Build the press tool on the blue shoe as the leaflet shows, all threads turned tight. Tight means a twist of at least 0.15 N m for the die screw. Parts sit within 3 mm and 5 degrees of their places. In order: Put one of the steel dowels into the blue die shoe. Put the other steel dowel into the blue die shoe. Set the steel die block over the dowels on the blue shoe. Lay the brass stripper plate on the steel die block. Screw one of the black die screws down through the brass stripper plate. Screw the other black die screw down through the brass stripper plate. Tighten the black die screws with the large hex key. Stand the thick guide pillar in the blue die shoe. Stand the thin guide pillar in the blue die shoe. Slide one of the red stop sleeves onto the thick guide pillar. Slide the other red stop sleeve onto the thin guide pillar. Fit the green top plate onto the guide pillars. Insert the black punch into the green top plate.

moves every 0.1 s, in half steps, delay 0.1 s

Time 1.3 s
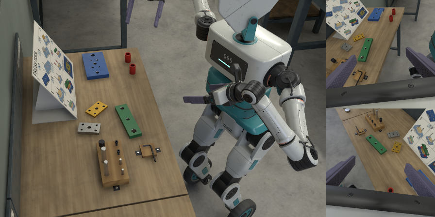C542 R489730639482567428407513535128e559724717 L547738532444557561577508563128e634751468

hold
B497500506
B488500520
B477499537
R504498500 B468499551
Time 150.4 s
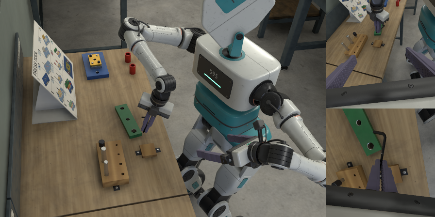C542 R497790534476597505593524474005e479710596 L556738466447557563580508559128e649743445

R458490605488554475500e489524657
R458488603485554476500e508528664
R458488603483554477500e527534664
R455488602482554480500e546540657
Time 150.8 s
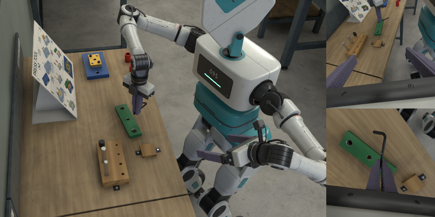C542 R487787557498600501577502436005e476715631 L556738467447557563580508559128e649743445

R454488601479556483500e565548650
R451488600475556485500e582554638
R449490599474554488500 Le497502499
R447492600475554489500
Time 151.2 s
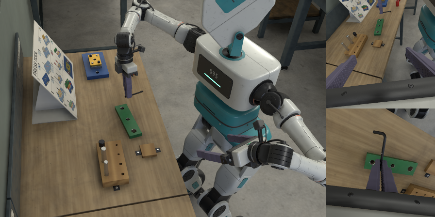C542 R478784579509598481543479412005e490725665 L556738467448557563580508559128e649743445

R447492600474554492500
R445494600472554497500
R445496600471554500500e608556553
R442494599472556502500e598558536
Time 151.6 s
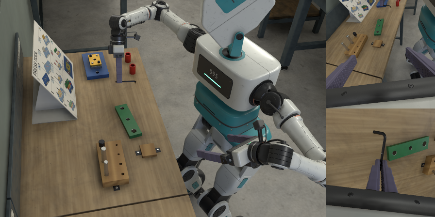C542 R466783601502591458504458409005e514737684 L556738467448557563580508559128e649743445

R441494600474556505500
R440494603474554510500
R439494606475554512500e579540508
R437492606475556514500e569542501
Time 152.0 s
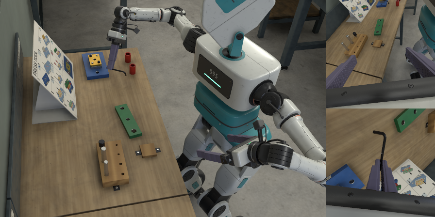C542 R453781624477579443471439426005e535748690 L556738467448557563580508559128e649743445

R438492608477556517500e562540496
R439492610479554521500e556538492
R440494607481552522500e546536490
R445500600485548520500e534534488
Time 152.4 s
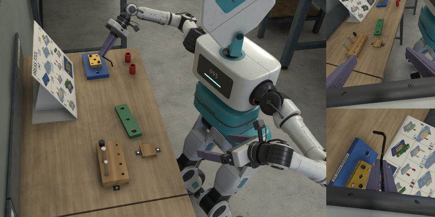C542 R439780648445564446454423455005e548757690 L556738467448557563580508559128e649743445

R456504582490540516500e525528488
R469508561493530514500
R483512534497518508500
R491512515497508503500
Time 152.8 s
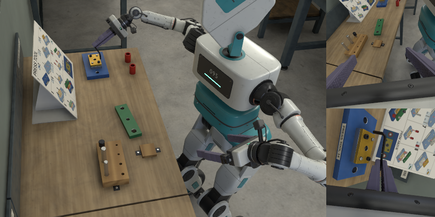C542 R429781666423551461454414477005e554763687 L556738467448557563580508559128e649743445

hold
R500502500
hold
hold
R499506498502502499500
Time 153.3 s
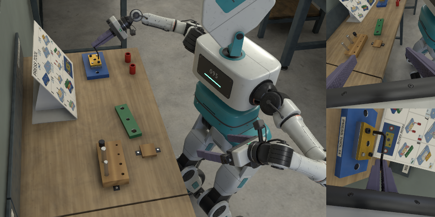C542 R428782668421549463455413480005e555764687 L556738467448557563580508559128e649743445

R499510498504502498500
R502510499504502498500
R502510499
R500508500
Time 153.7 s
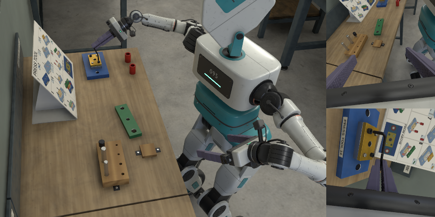C542 R428784668421551465454414478005e555763687 L556738467448557563580508559128e649743445

R500506500
R500504500
R500504500
R500506500
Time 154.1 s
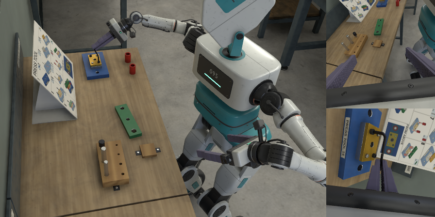C542 R428785668421551465454414478005e556764687 L556738467448557563580508559128e649743445

R500508500
hold
hold
hold
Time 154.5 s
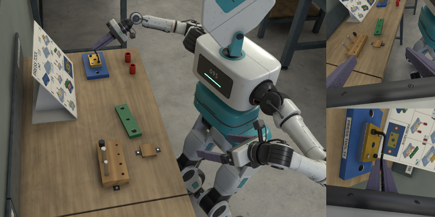C542 R428786668421551465454414478005e556764687 L556738467448557563580508559128e649743445

R505500502500510500500
R511500504500518500500
R513500505500522500500
R514502507499522498500
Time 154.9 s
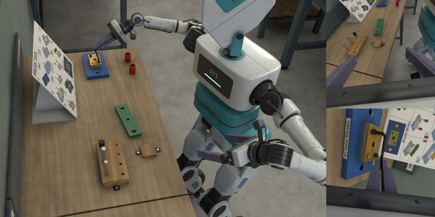C542 R430786668419551471453414481005e559763687 L556738467448557563580508559128e649743445

R513502505497522499500e523474507
R515502504497522499500e522466510
R515500504499522498500e518478505
R514500502497520497500e512500497
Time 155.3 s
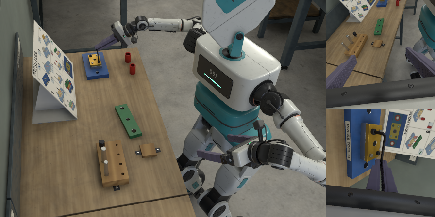C542 R432786669415550486451414489005e564758688 L556738467448557563580508559128e649743445

R510500502497512497500e506510495
R504500500497506499500e504504498
R504500500497502499500e503498501
hold
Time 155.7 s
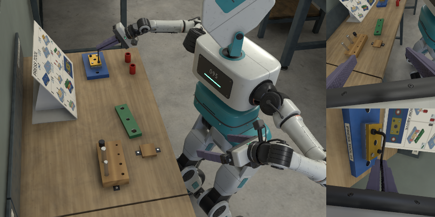C542 R434786670414551494450414494005e566758687 L555738467448557563580508559128e649743445

hold
R497500497497490499500e494464511
R492500497497482499500e488432521
R492498497
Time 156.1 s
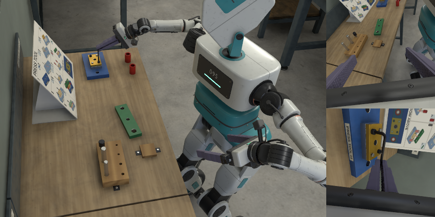C542 R434786670414551491450414493005e566756689 L556738467448557563580508559128e649743445

R497496499500496500500
R499492498
R500490500
R500488500
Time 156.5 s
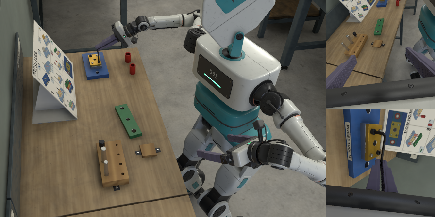C542 R433786669415551486450414491005e564749690 L556738467448557563580508559128e649743445

R500488500
R500488500
R500488500
R500492500
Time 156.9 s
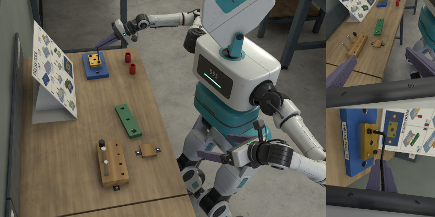C542 R433783669415551486450414491005e564748691 L556738467448557563580508559128e649743445

hold
hold
R499498503500504500500
R500496504500512500500
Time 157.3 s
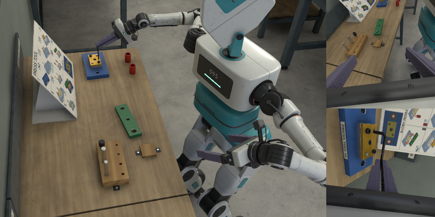C542 R433782669415551486450414491005e564748691 L556738467448557563580508559128e649743445

R500496509500524500500
R501496517502534499500
R502496523501544497500
R504496527499552498500e459554488
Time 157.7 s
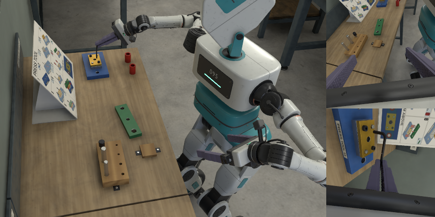C542 R433781671414551500449414498005e563753690 L556738467448557563580508559128e649743445

R504496527500554500500e447546489
R505498526501554502500e436524495
R506502523500546500500
R506504517500536500500e447486505
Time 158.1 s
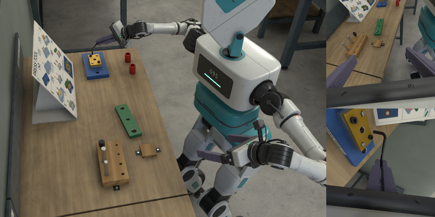C542 R434781677421551533452414519005e553762688 L556738467448557563580508559128e649743445

R503506512500524500500e464478508
R503506507500512500500e481478507
R502504504e492490502
hold
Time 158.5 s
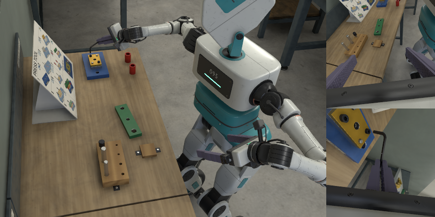C542 R435782680429551548457414527005e545759689 L556738467448557563580508559128e649743445

R499500498500500500500
hold
R500502500
R498508501
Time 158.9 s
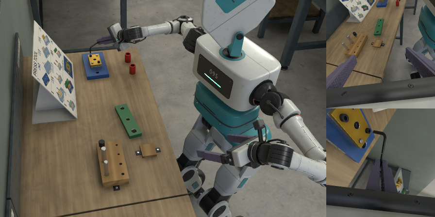C542 R435782680429551548457414528005e544758689 L556738467448557563580508559128e649743445

R498512501500498500500
R498510501
R500508500
R500508500
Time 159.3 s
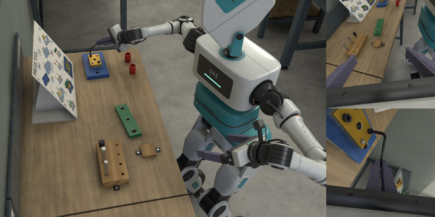C542 R434784680428551548457414527005e545758689 L556738467448557563580508559128e649743445

R500506500e499490503
R500506500e496478506
R500506500e498482505
R500506500e497484503
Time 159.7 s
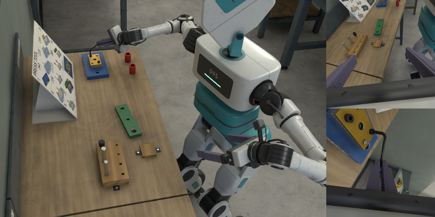C542 R434785680428551548457414527005e545756690 L556738467448557563580508559128e649743445

R500508500e495482504
R500508500501500497500
hold
hold
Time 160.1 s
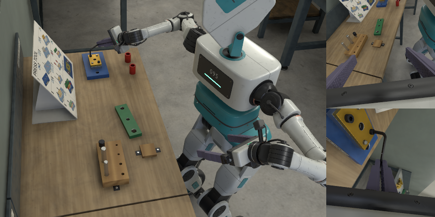C542 R434786680428550547458414528005e545753691 L556738467448557563580508559128e649743445

R501500502504498498500e495460509
R500496500503496501500e495432513
Re495450509
R501496497
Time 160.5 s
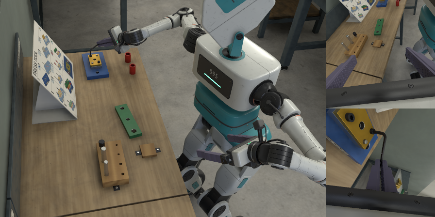C542 R434785680427550547458413526005e544746692 L556738467448557563580508559128e649743445

R500498500
R501500502e498488501
R501502502e495472503
R500504500e490466502
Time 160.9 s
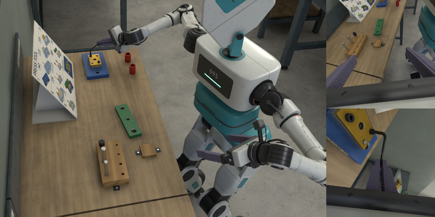C542 R434785680427550547458413526005e544743693 L556738467448557563580508559128e649743445

R499504498e488480499
R497504499e495490503 Le496506500
R497504499502496499500e503494501
R498502501502494499500e510494502
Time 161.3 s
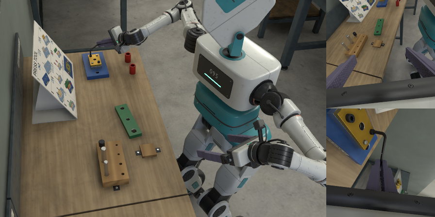C542 R434786680427549547458413526005e542738693 L556738467448557563580508559128e648743445

R504504500502502499500e494488501
R508504498501510497500e478486499
R504504500501506497500
R499504503501496497500
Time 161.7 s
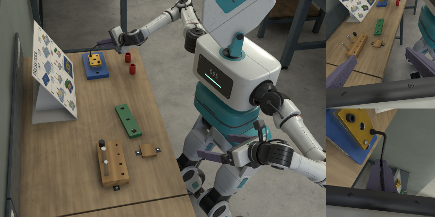C542 R435786680427549548459413526005e541736693 L556738467448557563580508559128e648744445

R495502504501492497500
R495502504501494497500
R501504502502502499500
R505504497502512499500
